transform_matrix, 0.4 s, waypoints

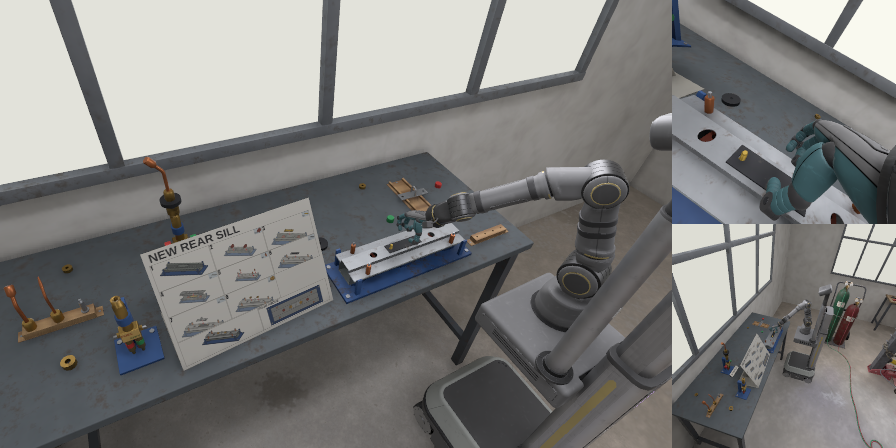R 423 295 103, 1 31 -95, 100 -2 0, 26, tips 13 12 91, 13 66 92, 5 37 62. Base. Camera -245 948 960, 63 -39 -67, -47 -88 7
matrix: 0.018 1.000 0.009 0.423 0.950 -0.020 0.311 0.295 0.311 0.003 -0.950 0.103; gripper: 0.026; thumb: 0.013 0.012 0.091; index: 0.013 0.066 0.092; middle: 0.005 0.037 0.062
base: 0.000 0.000 0.000

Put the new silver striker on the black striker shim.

matrix: 0.022 1.000 0.009 0.423 0.951 -0.024 0.307 0.295 0.307 0.002 -0.952 0.105; gripper: 0.031; thumb: 0.014 0.007 0.098; index: 0.014 0.074 0.101; middle: 0.005 0.040 0.077
